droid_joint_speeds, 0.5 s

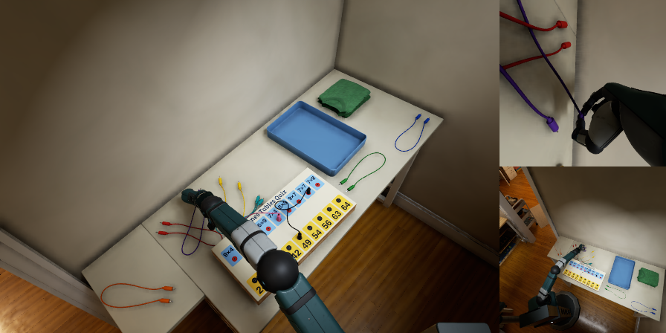R joints 52 57 62 4 -53, 550 -648 51, -8 -67 -74, 98 -21 8, 2, tips 18 35 106, 20 58 108, 7 45 62. Torso joints 486. Base. Camera 248 27 1098, 8 -61 -79, -100 -2 -8

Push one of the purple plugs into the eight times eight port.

[0.23, -0.06, -0.18, 0.25, 0.85, 1.00, 0.000, 0.000, 0.000, 0.000, 0.000, 0.000, 0.000, 0.000, 0.000, 0.000, 0.000, 0.000, 0.000]
